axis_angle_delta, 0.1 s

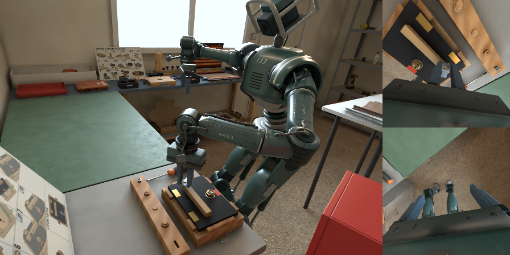R 388 -151 1054, 0 0 -100, 0 -100 0, 110. L 471 373 900, 0 0 -100, 82 -57 0, 21. Base. Camera 600 962 1376, -20 -88 -43, -98 19 7

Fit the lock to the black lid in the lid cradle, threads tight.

right position: 0.0 0.0 0.0
left position: -4.3 1.0 0.0; rotation: 0.00 0.00 -1.00 20.0; gripper: 0.0
base: 0.0 0.0 0.0
